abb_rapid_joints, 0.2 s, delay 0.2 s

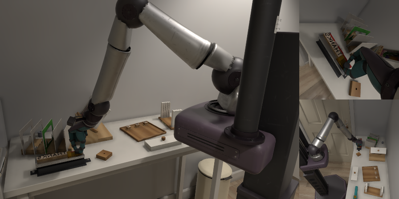R joints -42 60 -12 98 29 -12 -1, 536 274 64, -1 1 -100, 98 19 -1, 10, tips 16 29 125, 16 64 125, 6 45 63, -11 43 56, -22 42 51. Torso joints 798. Base. Camera -236 653 533, 67 -68 -29, -70 -71 4
MoveAbsJ [-42.1,59.6,-12.0,98.3,28.6,-12.0,-1.2], vmax, fine, tool0;
g_MoveTo 10.2;
Set_thumb [16.4,28.9,124.5];
Set_index [15.6,63.5,125.2];
Set_middle [6.2,44.7,62.6];
Set_ring [-10.5,42.8,56.0];
Set_little [-22.0,41.8,50.6];
Set_torso [797.8];
Set_base [0.0,0.0,0.0];

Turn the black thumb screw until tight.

MoveAbsJ [-76.2,79.6,-53.8,91.0,55.6,19.2,31.2], vmax, fine, tool0;
g_MoveTo 0.0;
Set_thumb [16.7,43.6,120.6];
Set_index [17.8,49.2,121.2];
Set_middle [6.2,44.8,63.0];
Set_ring [-10.8,43.1,56.0];
Set_little [-21.3,41.1,51.1];
Set_base [0.1,-0.1,0.0];
